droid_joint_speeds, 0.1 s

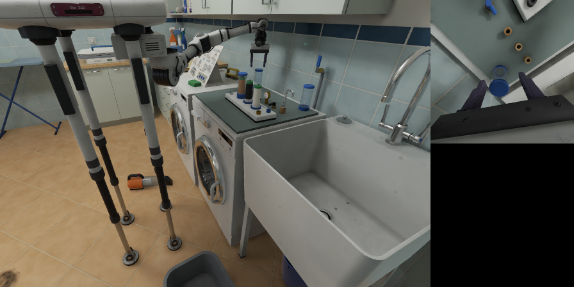R joints -46 105 83 62 -100 -104 96, 847 152 1026, 0 0 -100, -91 41 0, 70. Torso joints 583. Base. Camera 78 -1023 1307, 31 78 -53, 93 -38 -1

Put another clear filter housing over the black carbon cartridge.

[0.29, -0.05, 0.09, -0.63, 0.16, 0.00, 0.26, 0.37, 0.000, 0.000, 0.000, 0.00]
